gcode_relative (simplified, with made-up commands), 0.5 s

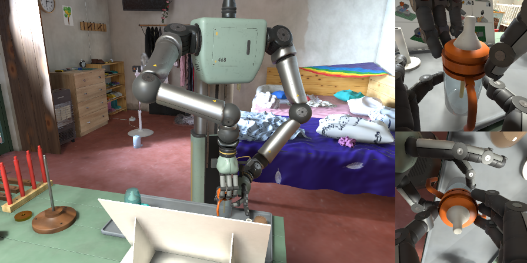R 418 -134 113, 0 0 -100, 99 -14 0, 57, tips 0 -42 145, 23 23 146, 0 33 146, -23 25 146. L 412 -126 66, 61 -77 -18, -78 -62 0, 51, tips 0 39 145, 23 -82 144, 0 -30 146, -23 -88 141. Base. Camera 1285 -505 645, -91 27 -31, 28 96 1

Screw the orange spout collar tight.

T1 G91 G1 X-2.3 Y2.9 Z0.8 A0.1 B-0.1 C48.7 S72.1
T1 M100 (thumb) 0.0 -2.8 0.1
T1 M100 (index) 0.0 16.4 0.2
T1 M100 (middle) 0.0 6.3 0.0
T1 M100 (ring) 0.0 13.7 0.1
T2 G91 G1 X0.0 Y0.0 Z0.0 A0.0 B0.0 C0.0 S36.1
